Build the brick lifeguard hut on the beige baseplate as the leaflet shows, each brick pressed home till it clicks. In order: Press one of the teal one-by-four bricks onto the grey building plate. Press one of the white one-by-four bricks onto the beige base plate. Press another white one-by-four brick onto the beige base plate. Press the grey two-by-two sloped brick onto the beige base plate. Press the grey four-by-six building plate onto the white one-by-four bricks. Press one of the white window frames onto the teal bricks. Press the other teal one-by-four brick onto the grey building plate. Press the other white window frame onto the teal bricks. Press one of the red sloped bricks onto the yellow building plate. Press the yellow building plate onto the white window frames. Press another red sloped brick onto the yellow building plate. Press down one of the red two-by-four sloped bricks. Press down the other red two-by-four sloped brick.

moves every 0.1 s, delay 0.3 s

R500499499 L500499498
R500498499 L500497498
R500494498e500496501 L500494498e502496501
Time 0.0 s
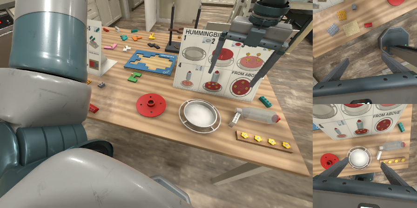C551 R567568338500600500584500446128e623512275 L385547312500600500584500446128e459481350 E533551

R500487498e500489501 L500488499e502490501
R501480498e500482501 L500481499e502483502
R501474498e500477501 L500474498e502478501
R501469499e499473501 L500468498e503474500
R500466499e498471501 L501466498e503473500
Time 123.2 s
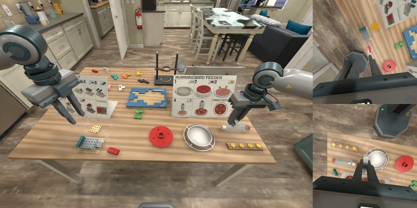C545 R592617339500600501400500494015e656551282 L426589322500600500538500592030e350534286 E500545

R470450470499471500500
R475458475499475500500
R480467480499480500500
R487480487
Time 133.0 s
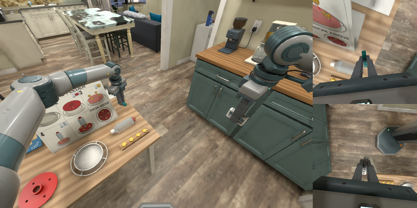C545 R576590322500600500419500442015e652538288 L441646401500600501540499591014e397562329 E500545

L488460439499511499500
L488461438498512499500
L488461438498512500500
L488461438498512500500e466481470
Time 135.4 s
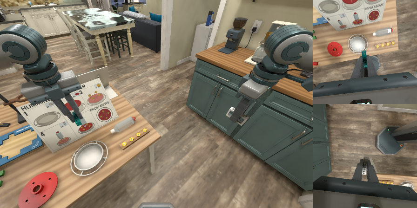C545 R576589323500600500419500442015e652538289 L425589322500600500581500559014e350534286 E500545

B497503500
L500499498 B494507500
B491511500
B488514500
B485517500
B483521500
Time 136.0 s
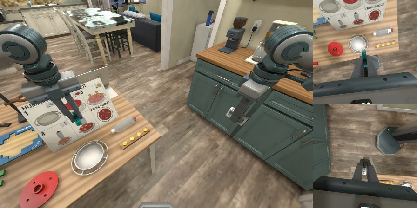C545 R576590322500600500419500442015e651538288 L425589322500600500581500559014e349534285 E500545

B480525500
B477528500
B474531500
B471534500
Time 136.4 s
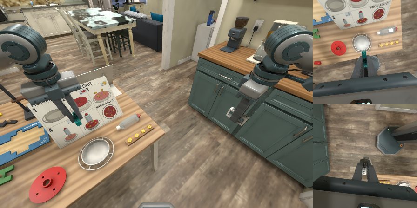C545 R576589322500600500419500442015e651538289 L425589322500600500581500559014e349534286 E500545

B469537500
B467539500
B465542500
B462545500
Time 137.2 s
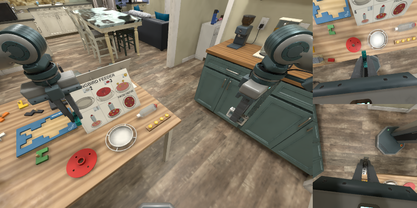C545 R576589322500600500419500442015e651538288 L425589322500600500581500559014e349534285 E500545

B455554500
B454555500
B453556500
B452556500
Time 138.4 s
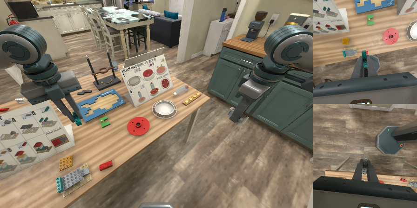C545 R576589323500600500419500442015e652538289 L426589322500600500581500559014e350534286 E500545

B456553500
B457552500
B459550499
B460547499
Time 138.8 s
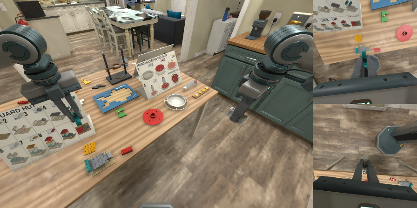C545 R576589323500600500419500442015e652538289 L426589322500600500581500559014e350534286 E500545

B462545500
B464543501
B466541500
B468538500
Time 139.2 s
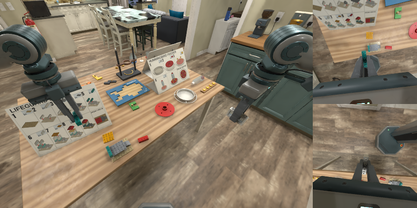C545 R576589323501600500419501442015e652538289 L426589322500600500581500559014e350534286 E500545

B470535500
B473532500
B476529500
B479525500
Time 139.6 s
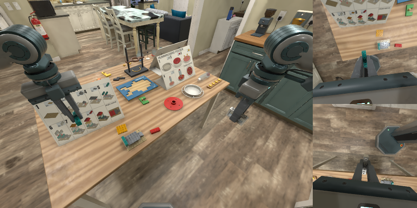C545 R576589323500600500419501442015e652538289 L426589322500600500581500559014e350534286 E500545

B481522500
B484519500
B487516500
B490512500
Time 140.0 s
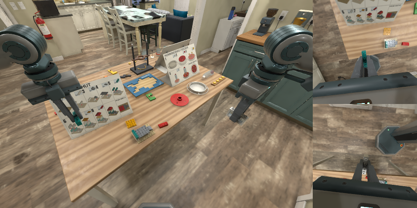C544 R576589323500600500419501442015e651538288 L426589322500600500581500559014e349534285 E500545

B493508500
B496505500
hold
hold
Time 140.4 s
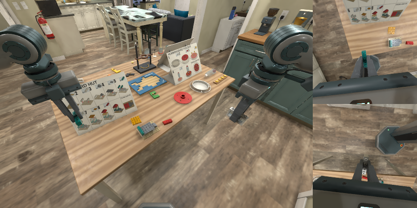C544 R576589323501600500419501442015e652538289 L426589322500600500581500559014e350534286 E500545

hold
hold
hold
hold
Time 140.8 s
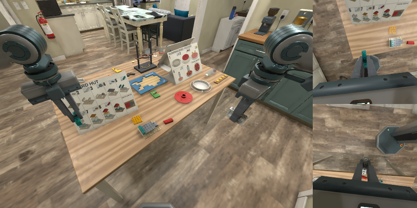C545 R576589323500600500419500442015e652538289 L426589322500600500581500559014e350534286 E500545

hold
hold
L507505504
L516511509
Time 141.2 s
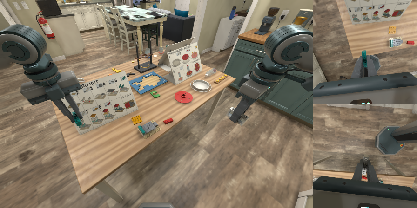C545 R576589323500600500419500442015e652538289 L426589322500600500581500559014e350534286 E500545

L527520517
L536527524
L542533528
L545535530
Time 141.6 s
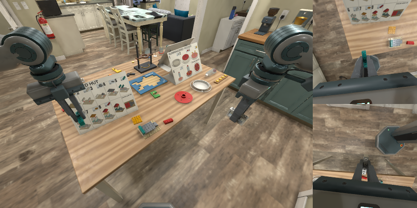C545 R576589323500600500419500442015e652538289 L428591324500600500581500559014e351534288 E500545

L547536530e541513546
L547536531
L547537531
L548537532
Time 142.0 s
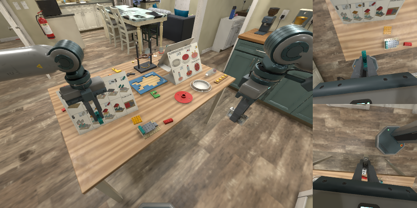C545 R576589323500600500419500442015e652538289 L441602333500600499581501559014e360538302 E500545

L547537532
L548536532
L547537531
L547537531e549520528
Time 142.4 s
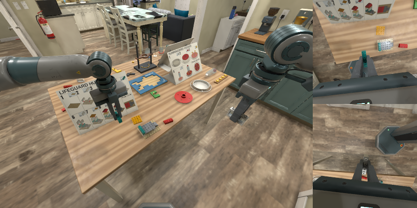C545 R576589323500600500419500442015e652538289 L457614344500600499581501559014e374543316 E500545

L547537531
L546536531
L542538529
L535541525
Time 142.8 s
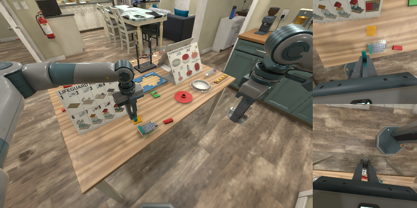C545 R576589322500600500419500442015e652538289 L472626354500600499581501559014e390550326 E500545

L524544517
L513544509
L505540504
L500532501
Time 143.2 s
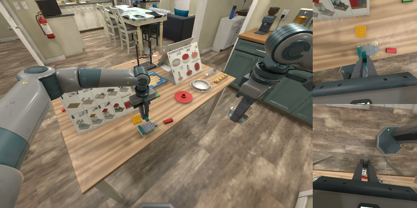C545 R576589322500600500419500442015e651538288 L484637362500600499581501558014e405557333 E500545

L499521500
hold
hold
hold
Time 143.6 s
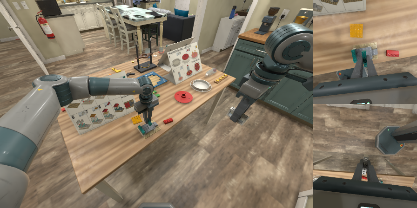C545 R576589322500600500419500442015e651538288 L488650365500600500581500558014e410565334 E500545

hold
hold
hold
L498499499
L498499500
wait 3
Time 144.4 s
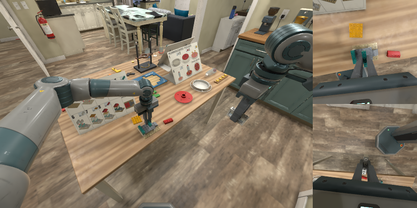C545 R576589322500600500419500442015e651538288 L488653365500600500581500559014e410567333 E500545

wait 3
L498504498
L498509498
L497515497
L498518497
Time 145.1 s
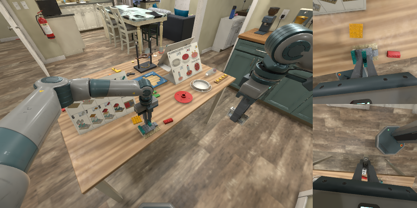C545 R576589322500600500419500442015e651538288 L487653365500600500581500559014e410567333 E500545

L498517497
L499515498
L499509499
hold
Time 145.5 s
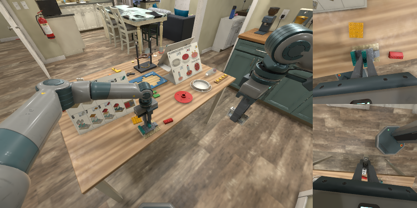C545 R576589322500600500419500442015e651538288 L487658365500600500581500559014e410569333 E500545

hold
hold
hold
hold
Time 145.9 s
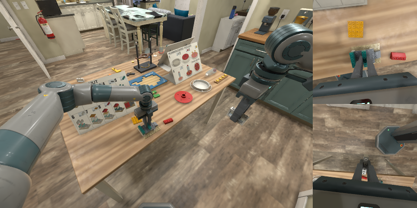C545 R576589322500600500419500442015e651538288 L487661365500600500581500559014e411571333 E500545

hold
hold
hold
L500500499
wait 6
L499499498
L499500498
L499501499
L499503499
L499504499
L499506499
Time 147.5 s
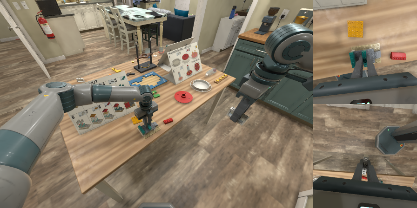C545 R576589322500600500419500442015e651538289 L487662364500600500581500559014e411572333 E500545

L499507499
L499509499
hold
hold
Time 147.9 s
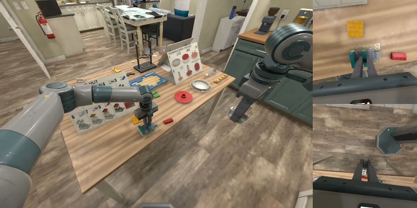C545 R576589322500600500419500442015e651538289 L487663365500600500581500558014e411572333 E500545

L499503499
L499501499
L499500499
hold
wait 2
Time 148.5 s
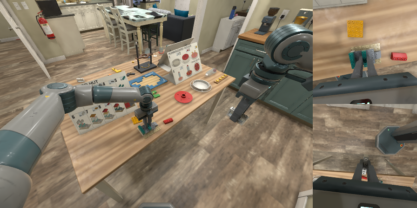C545 R576589323500600500419500442015e651538289 L487663365500600500581500558014e411573333 E500545

hold
hold
L499500498500501500510
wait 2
L499499499500500500500
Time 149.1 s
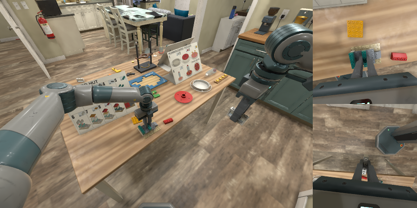C545 R576589322500600500419500442015e651538289 L487663365500600500581500559014e411572332 E500545

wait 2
L499490499
L499479499
L498463498
R497500499 L496450497500500500505
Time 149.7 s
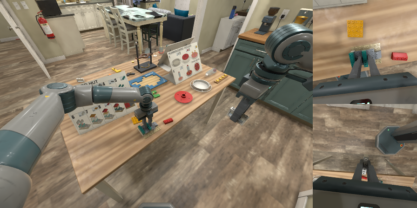C545 R576589322500600500419500442015e651538289 L487663364500600500581500558024e411573332 E500545

R489503502 L489441492
R479508506e487499521 L481439486500499500506e475461496
R465514511 L470442479e466463491
R453520515 L462448474499498500507
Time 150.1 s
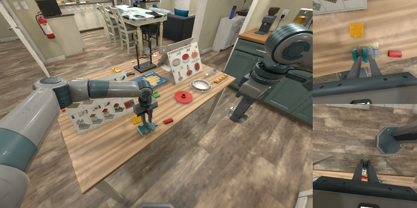C545 R575589322500600500419500442015e651538289 L486652364500600500581500558029e409567333 E500545

R445524517 L456454470
R441525519 L454457468499498500506
R440526520 L453458466
R440526520e451513546 L453458465500498500507
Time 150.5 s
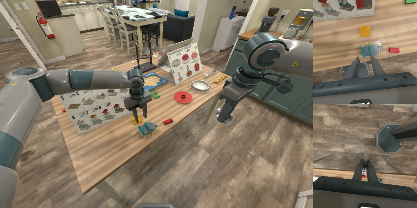C545 R565595326501600500419500442015e645539298 L477635358500600501581499559042e399557331 E500545

R440526519e447511543 L452459465
R440526519 L452459465499498500507
R440527520 L452459465
R440526520 L453459465499498501506
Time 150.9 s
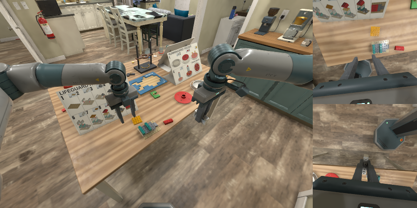C545 R546604333501600499419500442015e630543314 L463621347501600501579499561055e383549322 E500545

R441527520 L453459465499498501500
R441526520 L453459465499498501506e461480456
R441527520 L454459466
R441526520 L456461467499499500504
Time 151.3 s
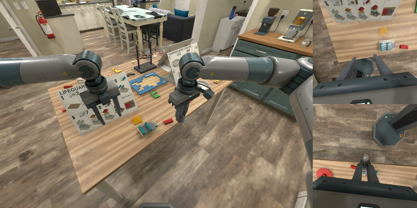C545 R527613340501600499419500442015e612547327 L447608337501600501578499562068e368542310 E500545

R441526520 L463467472499499500500
R442526521 L471474478
R442527521 L483484486499499501500
R444528521 L492491493
